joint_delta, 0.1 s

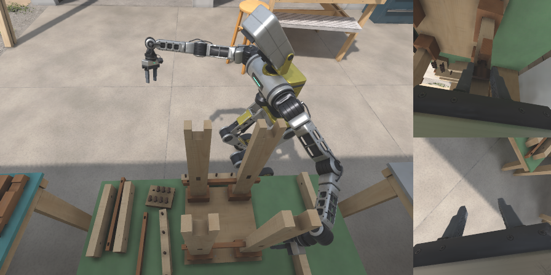R joints 83 36 -56 34 -97 91 -140, 623 -362 392, 21 35 -91, 65 65 40, 59. L joints 141 118 -126 69 95 -74 119, 295 669 278, 55 -15 -82, 26 97 0, 31. Torso joints 246. Base. Camera 621 685 1194, -20 -54 -82, -95 30 3

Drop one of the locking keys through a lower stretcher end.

L507503481492503514490469 B500500500
